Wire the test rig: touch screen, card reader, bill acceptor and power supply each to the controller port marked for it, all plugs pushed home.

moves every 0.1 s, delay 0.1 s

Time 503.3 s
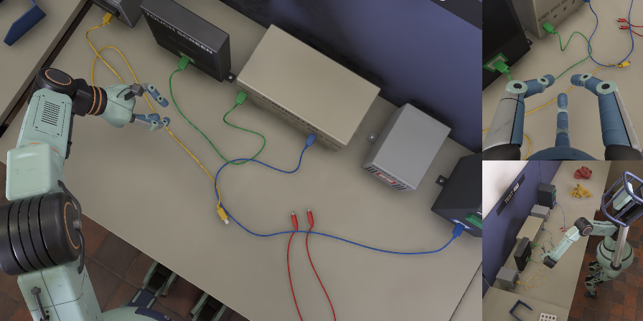C584 R455765301570571489469516406031t500476647i520512647m479512646e431668242

R528501464479519506500
R529504462479519505500
R529507461479519505500
R531512460479519505500
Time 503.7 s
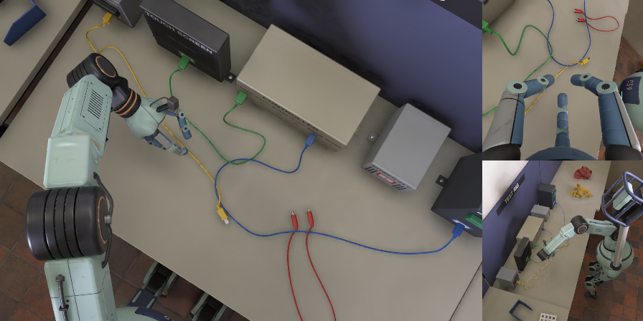C584 R469767281553565445442481421031t500476647i520512647m479512646e441674246

R531517459480518505500
R529523460482517505500
R526527462484515504500
R519526470488510503500
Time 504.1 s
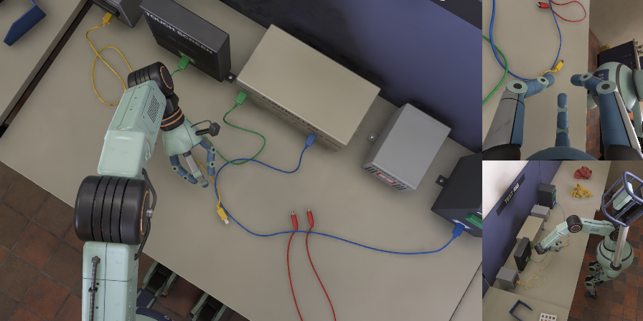C584 R480776265535552422429460442031t500476647i520512647m479512646e454686250

R511521479494505501500
R505513488497502500500
R502505495499501500500
hold
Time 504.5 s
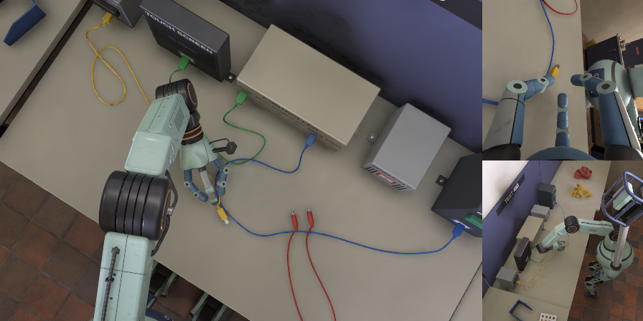C584 R483782259530547417426456449031t500476647i520512647m479512646e458690251

R500500500
hold
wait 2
R505501490
R509503480500499500500
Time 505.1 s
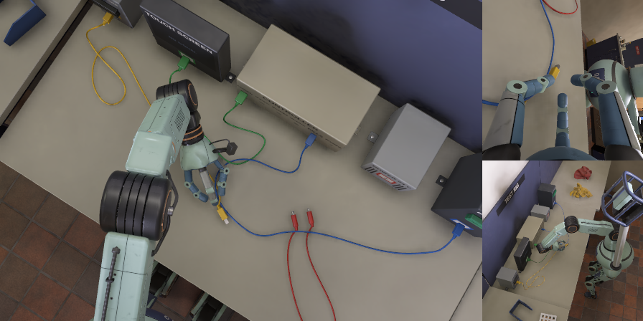C584 R484782257530547417426456449031t500476647i520512647m479512646e459689251

R510510478
R509517482500499500500
R505520491
R501518498
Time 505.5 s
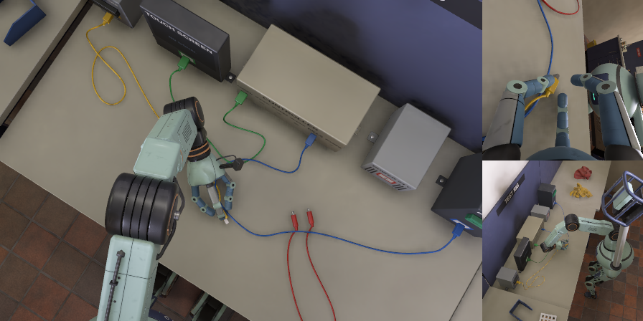C584 R487788250531547417427456448031t500476647i520512647m479512646e461690250

R499511500
R500504500
hold
R500501500t500505500i495497500m503497501
hold
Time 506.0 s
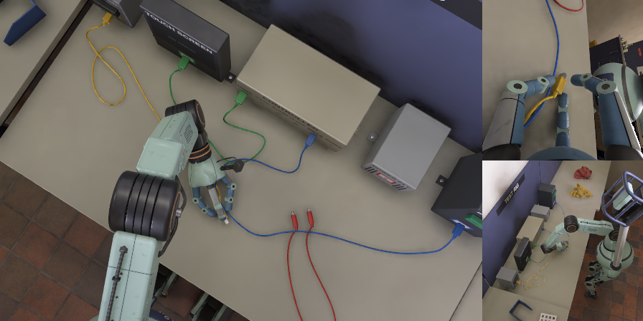C584 R487791250531547417427456448028t500478646i520511647m481512646e461692251

Rt500505500i495497500m503497500
Rt500505500i495497500m505496500
Rt500505500i495497500
Rt500505500i495497500m505497500
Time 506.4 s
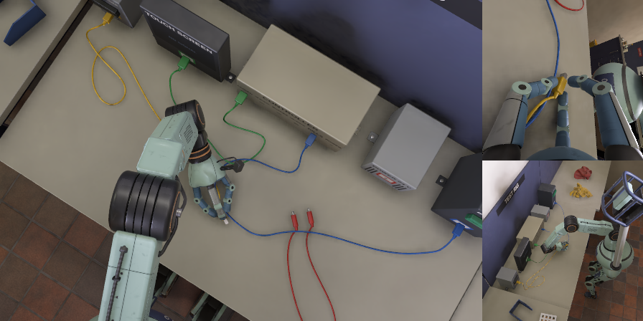C584 R487791250531547417427456448016t500484647i513508647m485509647e461692251

Rt500500499i495497499m500499499
Ri495497500
Ri495497500
Ri496497500
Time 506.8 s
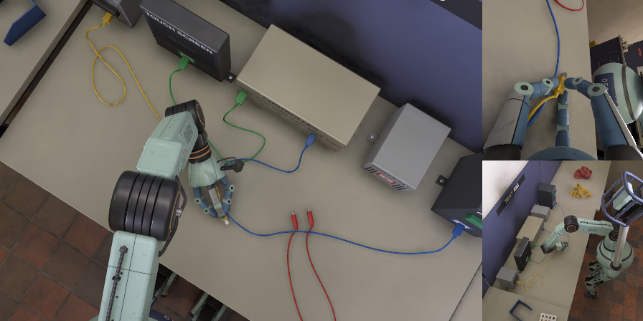C584 R487791250531547417427456448013t500484646i509505647m485509647e461692251

Rt500499500i495497499
Ri495497500
Rt500501500i497499499m503498499
Rt500505498i493496495m507496496
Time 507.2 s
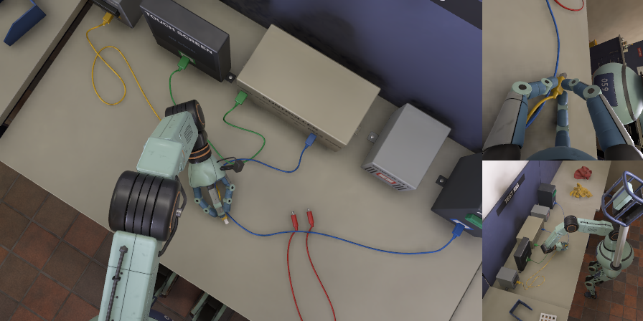C584 R487791250531547417427456448011t500483646i505503648m485509647e461692251

R500499500t500507497i491495493m510494495
R500494500t500507497m510494495
R500486500t500508497i490494494m510494495
R500478500t500509496i490494494m510494495
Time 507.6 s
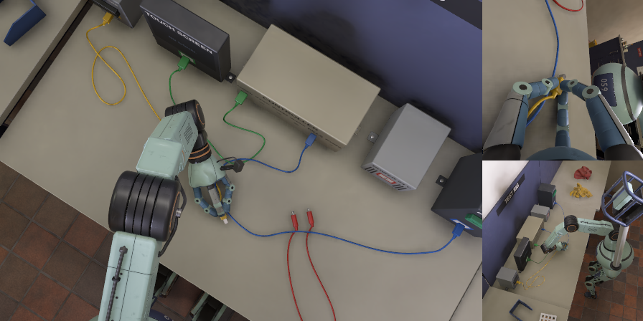C584 R487789250531547417427456447006t500484646i503501645m487508645e461690250

R500475500
R500483500i491495494
hold
hold
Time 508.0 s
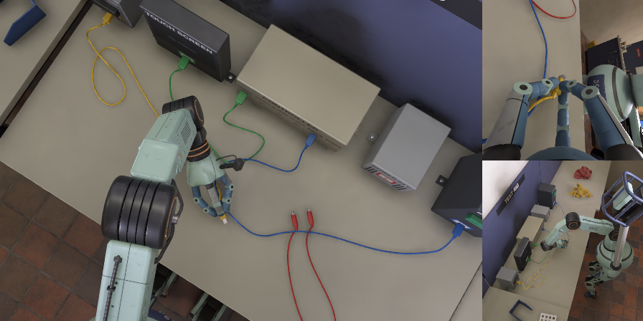C584 R487781250531547418427456447005t500485646i502501645m488508645e461684248

hold
R502495505504496500500
R505490509509491499500
R508488512514488498500
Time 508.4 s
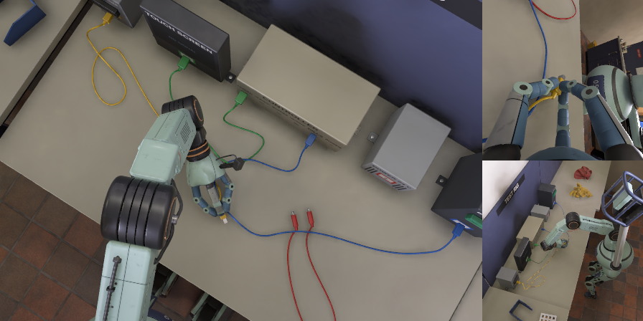C584 R488780251535551421429459443005t500485646i502501645m488508645e460679247

R510488514517486498500
R511489515519484498500t500509496i491495493m510492494
R510491514520483498500t500510495i489494492m512491493
R510493514520483498500t500512494i488493491m513491492
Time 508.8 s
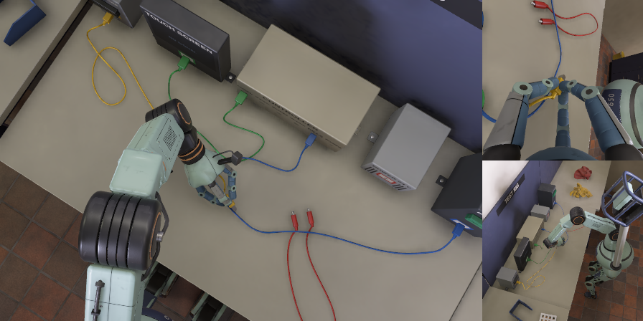C584 R493776258551567446443479420005t500485646i501501645m488508645e457664238

R510494514519483498500i488493491m514490491
R510496513519482497500
R509497512520483497500
R508498511519484498500t500511495i490494493m512491493
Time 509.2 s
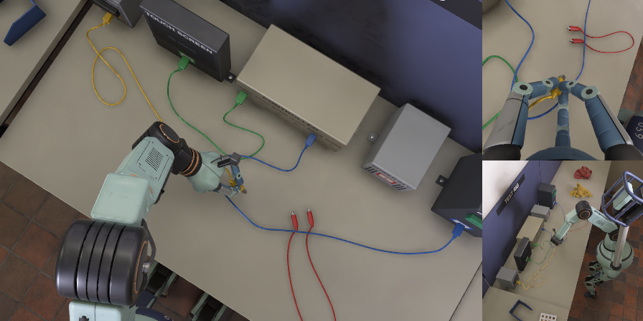C584 R498774265564575483467506406004t500485646i501500644m488508645e456653229

R508499510517485499500t500512495i488493492m514490492
R508499509515487499500t500512494
R507500508513488498500
R506500508513489498500t500508496i493496495m509493495
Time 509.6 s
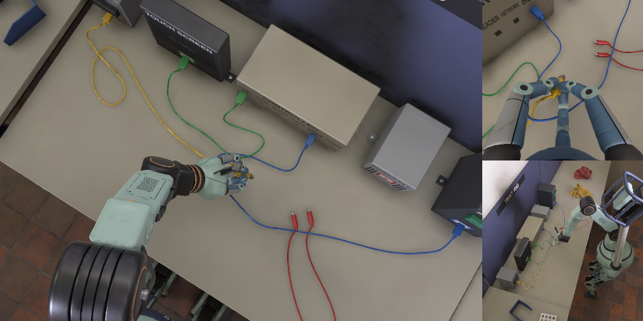C584 R501773270565574514487530406004t500485646i501500645m488508646e458648224

R506500508512490499500t500509496i492496494m510492494
R506500507512490499500t500508496i493496495m509492494
R506501507512489499500
R507501508512489498500
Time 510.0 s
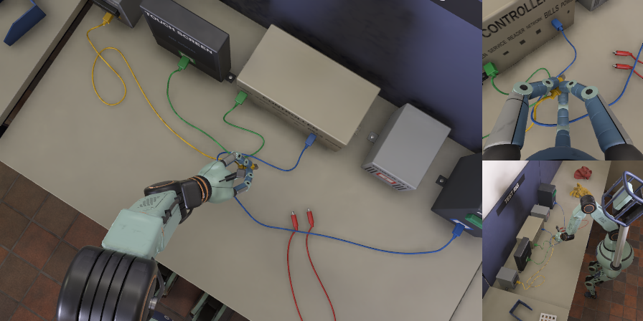C584 R504773274562567540504549413004t500485646i501500645m488508646e462649223

R507501509513489498500t500509496i492496495m510492494
R507502510515487499500i493496495m509492494
R509502510516486499500i492496495m510492494
R510503512517485498500t500511495i490495494m511491493
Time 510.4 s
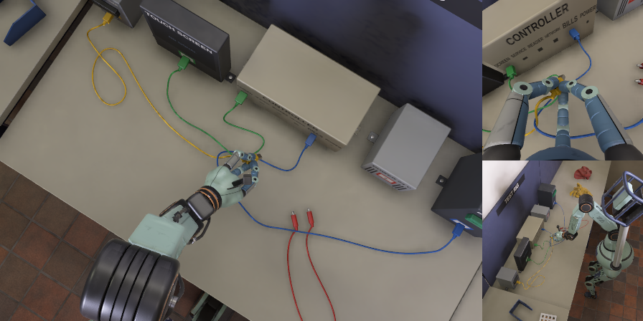C584 R507774279554555564519565427004t500485646i501500645m488508646e470654226

R511504514519484498500t500512494i489494492m513490492
R512506515520483498500t500513494i488494492m514489491
R513508515520482497500
R513509516519483497500
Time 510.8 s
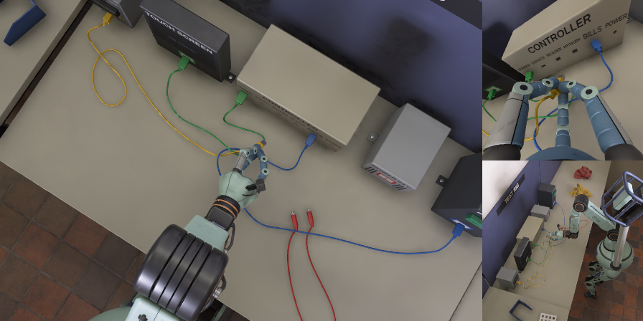C584 R512776286537532587536581455004t500485646i501500645m488508646e487669229

R513510516519484498500
R512511515514488498500
R511511513509493498500
R507507509505496499500t500510495i491495494m511490493
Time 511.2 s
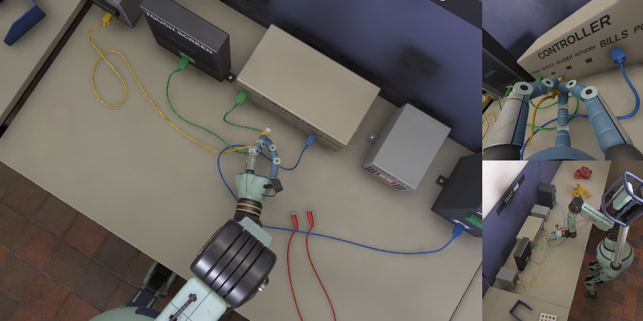C584 R516779293521512597544587479004t500485646i501500645m488508646e500685230

R503504505t500509496i493496495m510491494
R501501502i494496496m509492494
hold
hold
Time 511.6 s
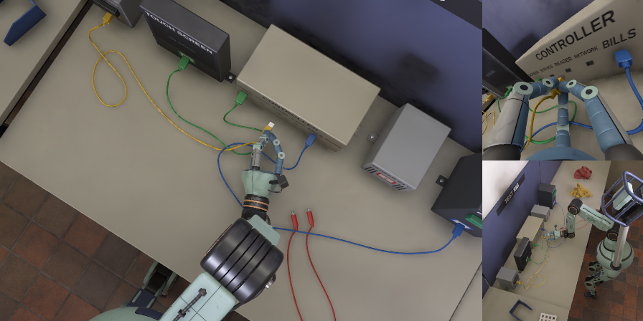C584 R517780294519511598544588482004t500485646i501500645m488508646e501687230

hold
hold
R503505505503500501500
R507509510506500501500
R509508512505500500500
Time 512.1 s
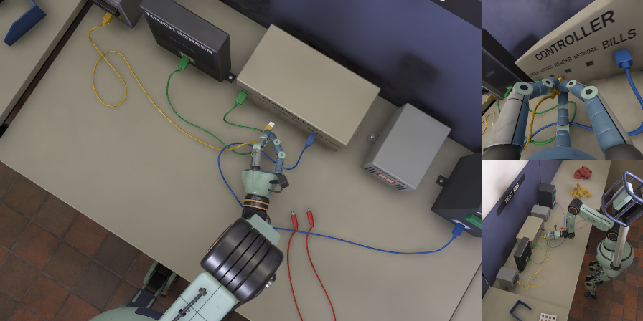C584 R518782296519508598544589484004t500485646i501500645m488508646e502692231

R508504512503500500500
R506502509
R504500506i491495494m510493495
R503500503500500500500
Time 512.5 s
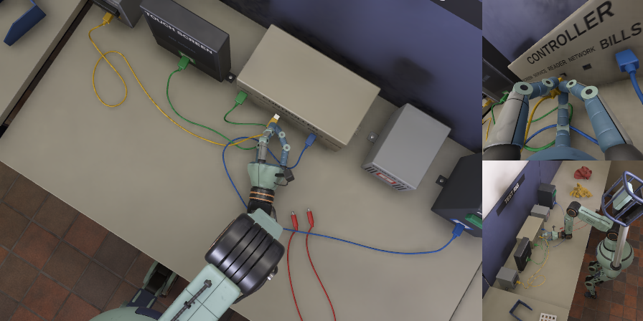C584 R521783301519504598544589488004t500485646i501500645m488508646e502695232

R502501502501500499500
R502501501500499498500
R502500500499498498500
R501500501500499500500i491495494m511492494
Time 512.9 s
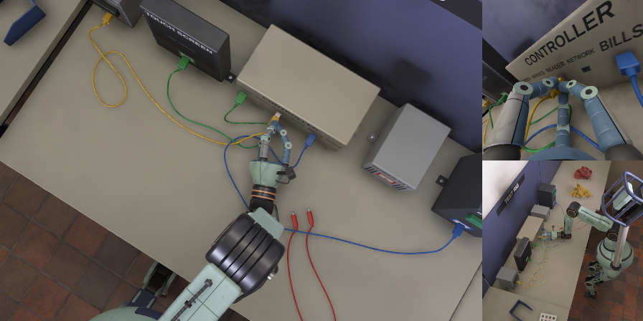C584 R522783301518504598545588488004t500485646i501500645m488508646e503695232

R499501502502500503500m510493494
R499500502
R501500502500500500500t500511495i490494493m511492493
Rt500512494i488494492m513491492
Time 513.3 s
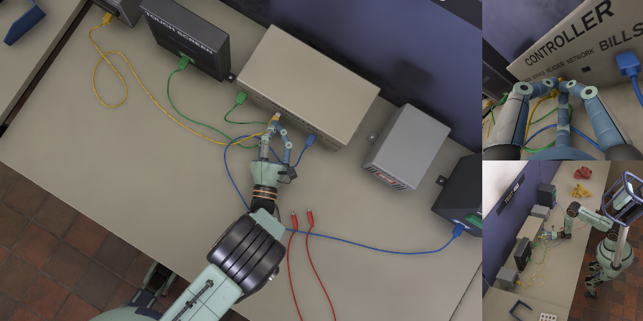C584 R522783301517503598543590490004t500485646i501500645m489508646e503696232

R501500502t500513494i487493491m514490491
hold
hold
R501500502500499498500t500514493i487492490m515490490
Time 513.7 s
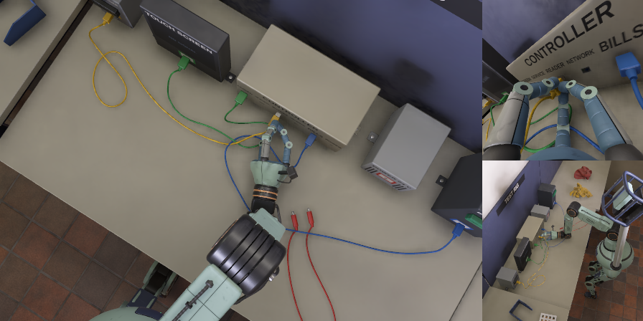C584 R522783301517503598544589489003t500485646i500500644m489508646e503696232

R502500503499499498500i486492490
R502500503500499501500
R502501503501499503500m515489490
R501501503501501500500
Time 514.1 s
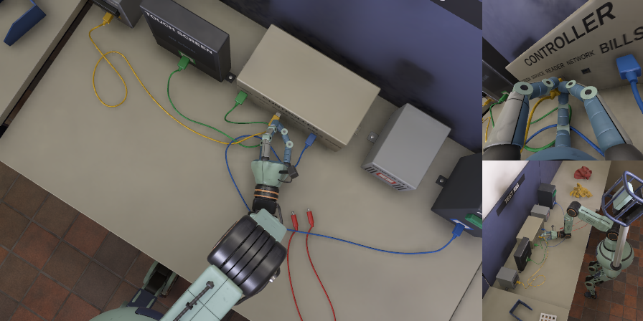C584 R522783302516503599544589490003t500485646i500500644m489508645e503696231

R500500503500503496500
R500500504500501498500
R501501504501499502500
R502501504
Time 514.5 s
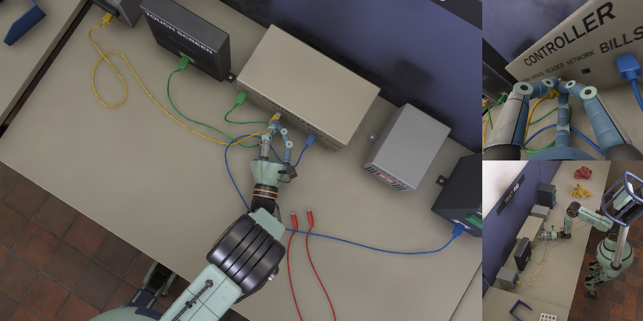C584 R522783302517503598545589490003t500485646i500500644m489508645e503697232

R501500504500500500500
hold
hold
Ri487493490
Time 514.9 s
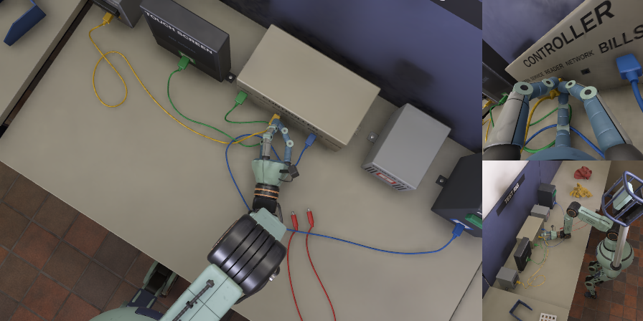C584 R522783302517503599544589490003t500485646i500500644m489508645e503697232

R501500503t500511495i493496494m512492493
Rt500505498i504503499m505496498
R501500503t500501500i511507502m499499501
Ri512507503
R501501503i510506503
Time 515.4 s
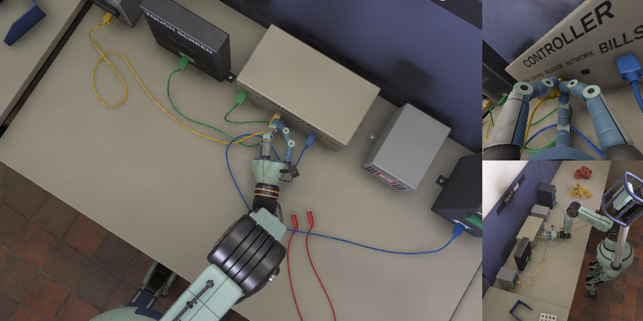C584 R523783302517503599544589490009t500485647i506503644m488509646e503697232

Rt500502500i505503501m499497500
Rm500497500
hold
R500500502t500503499
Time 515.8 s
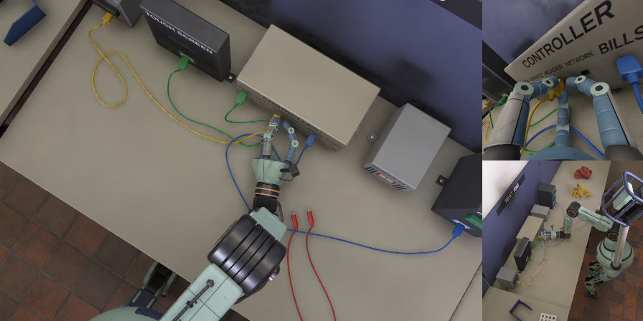C584 R523784303517503599544589490015t500484648i513508646m487508647e503697232

Ri497498500
R501500502t500512494i488493493m514491492
R501501502t500522488i477487484m525484482
R501501503500500499500t500529482i472484476m533480472
R501501503t500527483i481489483
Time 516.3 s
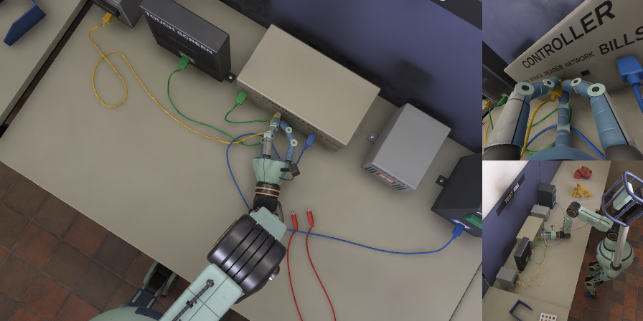C584 R523783303517502599544589490002t500487646i501501639m490510646e503697232

R501501504500500500500
R502501505500501502500
R502501506500501500500
R502501507500501497500
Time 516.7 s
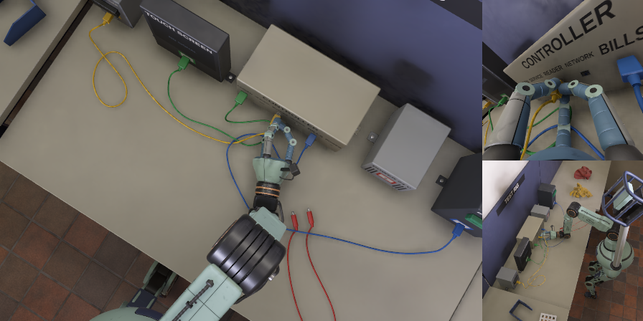C584 R523783303517503598543590490002t500488646i500501639m490510646e502697232

R502501507500501498500
R503501508500500500500
R503501508500500501500
hold
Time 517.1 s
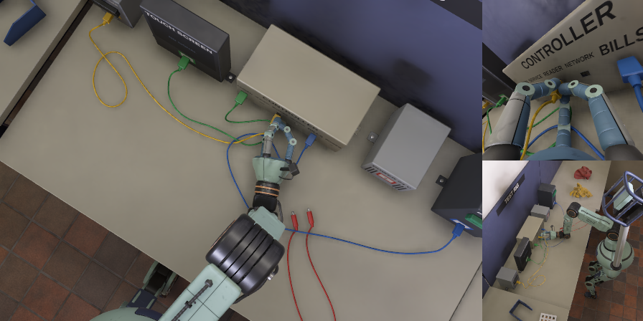C584 R523783304518502598544589490002t500488646i500501639m490510646e502697232

R502501508
hold
hold
R501500504t500521487i487492490m526480479
R500500501t500519489i489493492m524482482
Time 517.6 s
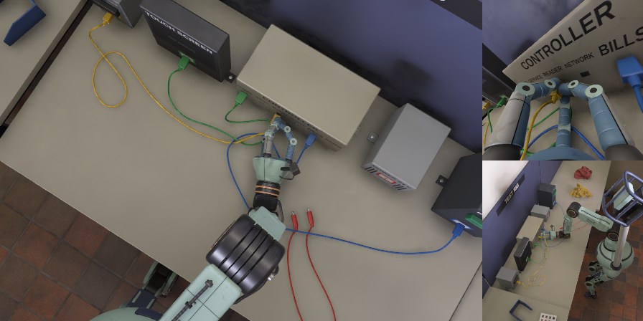C584 R523783304518502598544589490002t500488646i500501639m491511646e502697232

R500500501t500513493i496496497m517486488
R500500501t500500498i508504504m503495496
Rt500491501i517509507m492501500
Rt500490501i519510507m490501500
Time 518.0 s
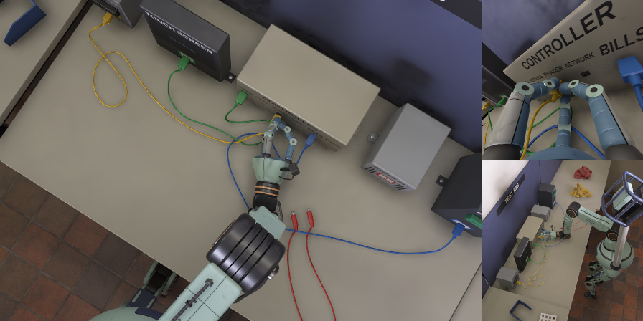C584 R523783304518502598544589490009t500485645i506504643m489510645e502697232

Rt500491501i513507504m489501501
Rt500496500m490501501
Rt500500501m491502501
R498502499500501500500t500501500
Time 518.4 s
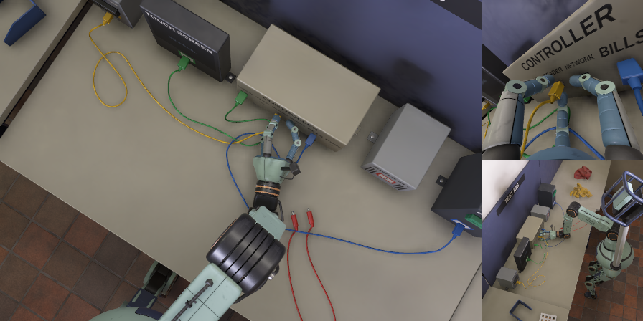C584 R523783304518502598544589490027t500477647i519511646m482509646e502696232

R492502497497508501500m494503501
R485501495493516501500m494504501
R483501495492518501500m495505502
R486501495493516500500
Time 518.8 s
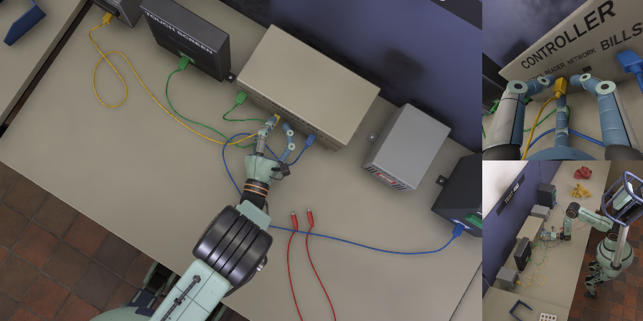C584 R519783302535510593539589475029t500478646i519511646m478510646e493691237

R491501496495511500500
R495501498498506500500m498503501
R498501499499503500500m499503501
Rm500502500
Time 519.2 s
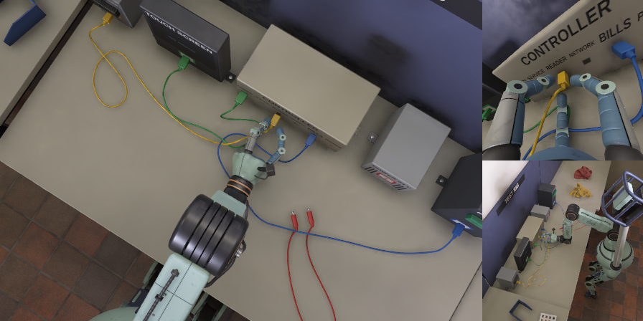C584 R517783301545515588536587467030t500478646i519511646m478512647e487688240

R499501500500501500500m500502500
Rm500501500
Rm500501500
Rm500501500
Rm500501500
hold
Rt500505500i496498500m504498500
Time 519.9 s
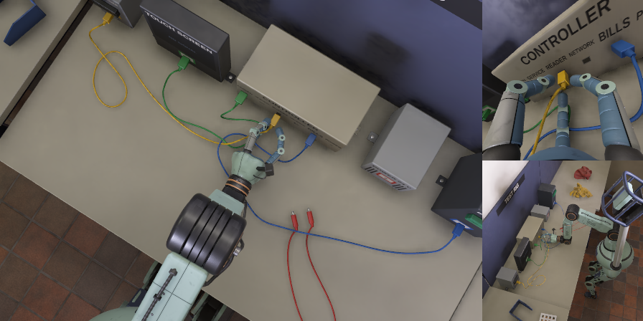C584 R517783301545515588536587467029t500478646i519511646m481512647e487688240

R500500499m504497500
R501500499t500505500i496498500m504497500
Rt500505500i496497500m505497500
Rt500505500i496497500m505497500
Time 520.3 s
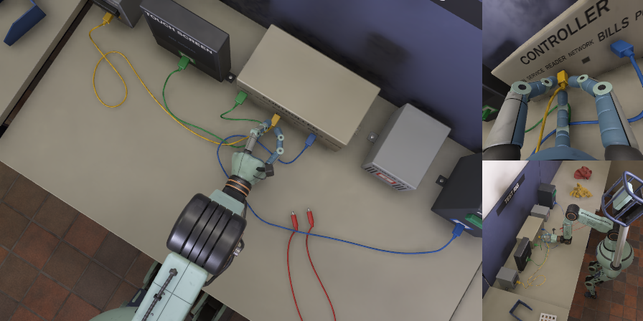C584 R517784300545515588536587467018t500484647i515509647m485509647e487688240

Rt500505500i496497500m505497500
R500500501t500499500i498499500m505497500
R501500503t500506497i492496496m508495496
R502500504m507496495
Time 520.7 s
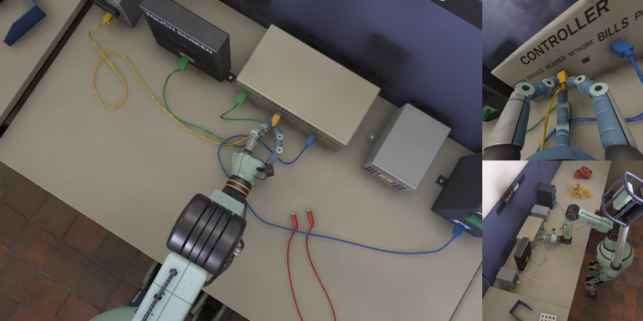C584 R517784301545515588536587467012t500485647i513507647m489507648e487688240

R503499505i493496496
R504499506i495496497m505497497
R505499507t500506497i494495496m506496497
R506498508t500506497i494495496m507495496
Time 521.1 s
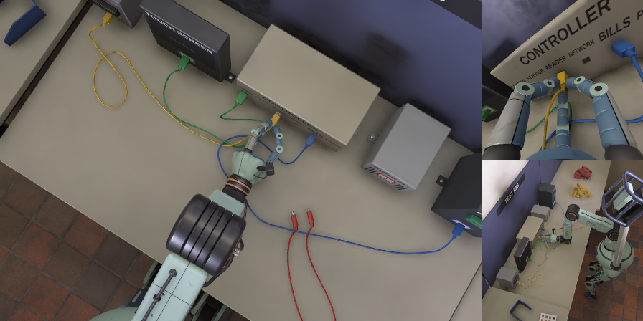C584 R517784301545515588536587466010t500487646i511507646m489507645e487688240

R506498508t500507497i493494496m508494496
R506498508t500508496i491494495m510494495
Ri490493495m512493495
Rt500509496i489493494m513492494
Rt500510495i488492493m514492493
Rm515491492
Rt500511495i487491492m516491492
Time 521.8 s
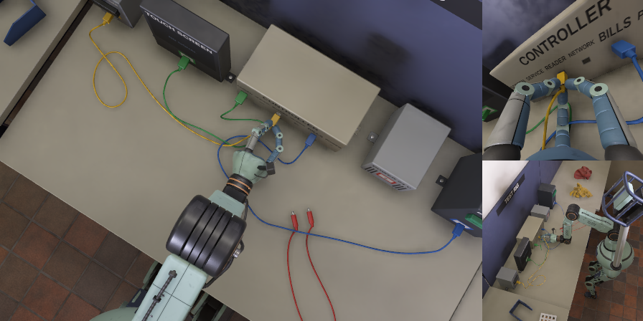C584 R517784301545516588535587466009t500488645i510507645m488507645e487688240

Rt500512494i486490491m517490491
R506496507t500513493i485490490m518489490
Ri484489489m519489489
R507496507t500514493i483489489m521488488
R507496507
R507496508
